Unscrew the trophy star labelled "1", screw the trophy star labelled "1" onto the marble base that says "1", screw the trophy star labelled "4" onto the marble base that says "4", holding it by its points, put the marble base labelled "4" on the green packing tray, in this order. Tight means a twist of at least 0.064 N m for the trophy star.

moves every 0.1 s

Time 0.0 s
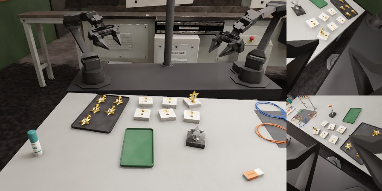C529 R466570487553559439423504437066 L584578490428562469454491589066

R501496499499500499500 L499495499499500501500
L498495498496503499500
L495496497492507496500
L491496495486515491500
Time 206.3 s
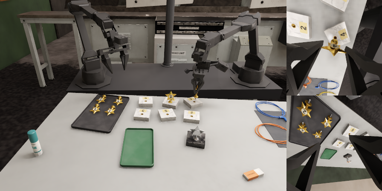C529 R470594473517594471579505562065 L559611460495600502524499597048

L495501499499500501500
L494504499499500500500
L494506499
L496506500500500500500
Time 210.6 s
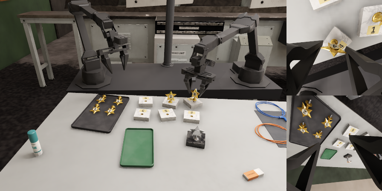C529 R469594473517594472579505561065 L558616460496600503427495568064

hold
L495481498
L495481498497497504500
L496481498499478504500
L496481498500455504500
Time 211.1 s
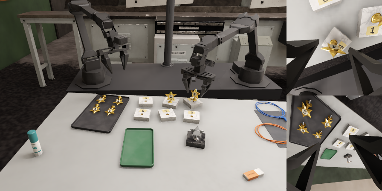C529 R469594473517594472579505561065 L558616460496600502423495564066

L496481498501439503500
L496481497501433503500
L495481497501432503500
L495481497501432503500
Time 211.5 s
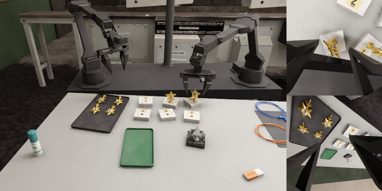C529 R469594473517594472579505561065 L558616460495600502400495497066

L496481497501432503500
L496482498502433503500
L497482498502433503500
L497482498502432503500
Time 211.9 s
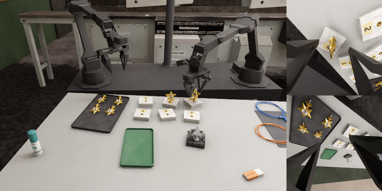C529 R469594473517594472579505561065 L558615460495600502431498428066

L497482498502431503500
L497482498502431503500
L497482498502432503500
L497482498502432503500
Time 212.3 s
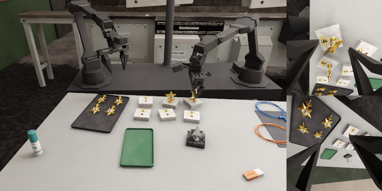C529 R469594473517594472579505561065 L558615460495600502503502400066

L497482498502432503500
L497483498502436503500
L497483498501454503500
L497483498499474503500
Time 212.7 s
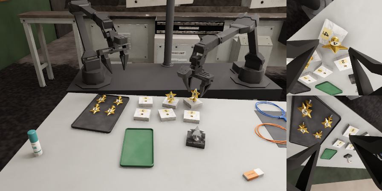C529 R469594473517594472579505561065 L558615460495600502568505427066

hold
hold
hold
L497483497497500503460
